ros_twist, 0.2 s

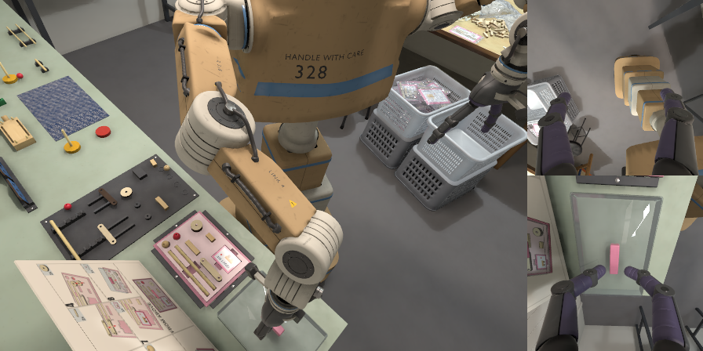R 504 -254 78, 0 0 -100, -47 88 0, 26, tips 0 -22 146, 0 21 147. L 299 233 290, 0 0 -100, 0 -100 0, 126, tips 0 75 146, 0 -74 147. Base. Camera 633 -378 757, -56 25 -79, 31 95 8

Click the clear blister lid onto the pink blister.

right_twist: {linear: {x: -0.002, y: -0.001, z: -0.018}, angular: {x: 0.00, y: 0.00, z: 0.00}}
right_gripper: {position: 0.026}
right_thumb: {thumb_x: 0.000, thumb_y: 0.000, thumb_z: 0.000}
right_index: {index_x: 0.000, index_y: 0.000, index_z: 0.000}
left_twist: {linear: {x: 0.000, y: 0.000, z: 0.000}, angular: {x: 0.00, y: 0.00, z: 0.00}}
left_gripper: {position: 0.126}
left_thumb: {thumb_x: 0.000, thumb_y: 0.000, thumb_z: 0.000}
left_index: {index_x: 0.000, index_y: 0.000, index_z: 0.000}
cmd_vel: {linear: {x: 0.000, y: 0.000}, angular: {z: 0.00}}
